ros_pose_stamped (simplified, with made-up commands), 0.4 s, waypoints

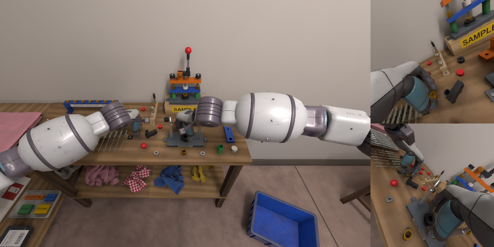R 684 -3 63, 2 0 -100, 87 49 2, 49, tips 21 23 153, 34 92 155, 9 94 155. L 740 240 26, 4 0 -100, -98 -17 -4, 22, tips 21 -36 153, 34 -79 154, 9 -77 154. Base. Head 0 46. Camera 215 1 619, 69 0 -72, 0 -100 0
right_pose: {position: {x: 0.6840, y: -0.0026, z: 0.0629}, orientation: {x: 0.507, y: 0.862, z: 0.003, w: 0.010}}
right_gripper: {position: 0.0494}
right_thumb: {thumb_x: 0.0212, thumb_y: 0.0234, thumb_z: 0.1531}
right_index: {index_x: 0.0341, index_y: 0.0923, index_z: 0.1546}
right_middle: {middle_x: 0.0091, middle_y: 0.0941, middle_z: 0.1546}
left_pose: {position: {x: 0.7396, y: 0.2398, z: 0.0260}, orientation: {x: -0.765, y: 0.644, z: -0.016, w: 0.015}}
left_gripper: {position: 0.0220}
left_thumb: {thumb_x: 0.0215, thumb_y: -0.0356, thumb_z: 0.1533}
left_index: {index_x: 0.0335, index_y: -0.0794, index_z: 0.1545}
left_middle: {middle_x: 0.0087, middle_y: -0.0767, middle_z: 0.1545}
base: {forward: 0.0000, left: 0.0000, turn_left: 0.000}
head: {pan: -0.004, tilt: 0.803}

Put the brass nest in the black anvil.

right_pose: {position: {x: 0.6139, y: -0.0523, z: 0.1129}, orientation: {x: 0.532, y: 0.841, z: 0.066, w: -0.072}}
right_gripper: {position: 0.0491}
right_thumb: {thumb_x: 0.0212, thumb_y: 0.0235, thumb_z: 0.1531}
right_index: {index_x: 0.0341, index_y: 0.0924, index_z: 0.1546}
right_middle: {middle_x: 0.0091, middle_y: 0.0926, middle_z: 0.1546}
left_pose: {position: {x: 0.7391, y: 0.2398, z: 0.0260}, orientation: {x: -0.765, y: 0.644, z: -0.019, w: 0.019}}
left_gripper: {position: 0.0194}
left_thumb: {thumb_x: 0.0216, thumb_y: -0.0352, thumb_z: 0.1534}
left_index: {index_x: 0.0336, index_y: -0.0719, index_z: 0.1545}
left_middle: {middle_x: 0.0087, middle_y: -0.0767, middle_z: 0.1547}
base: {forward: -0.0002, left: -0.0004, turn_left: 0.000}
